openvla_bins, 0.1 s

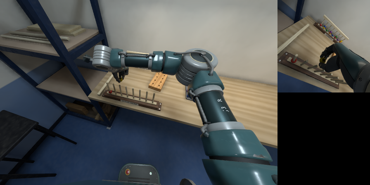R -112 -82 561, 2 64 77, 29 -74 61, 15, tips 16 32 124, 24 61 125, 6 62 125, -10 43 56, -22 42 51. Base. Camera 1420, 0 -65 -76

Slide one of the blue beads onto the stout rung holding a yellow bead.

119 128 128 128 128 128 1 128 128 128 128 128 128 128 128 128 128 128 128 128 128 128 128 128 128
